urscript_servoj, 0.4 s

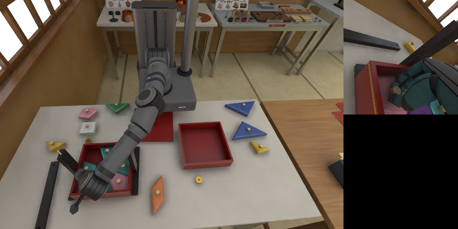R joints 1 88 -64 43 27 81 108, 494 -305 55, -3 -9 -100, -74 -67 8, 7, tips 13 27 104, 21 47 106, 6 46 105. Torso joints 592. Base. Camera 747 -20 754, -63 9 -77, 10 99 4
servoj([0.0204, 1.5390, -1.1150, 0.7496, 0.4688, 1.4106, 1.8795])
rq_move(234)
set_thumb([0.013, 0.027, 0.104])
set_index([0.021, 0.047, 0.106])
set_middle([0.006, 0.046, 0.105])
set_torso([0.592])
set_base([0.000, 0.000, 0.0000])

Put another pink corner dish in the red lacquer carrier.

servoj([0.0378, 1.5450, -1.1151, 0.7193, 0.4699, 1.4351, 1.8975])
rq_move(226)
set_thumb([0.013, 0.026, 0.104])
set_index([0.021, 0.049, 0.106])
set_middle([0.006, 0.047, 0.105])
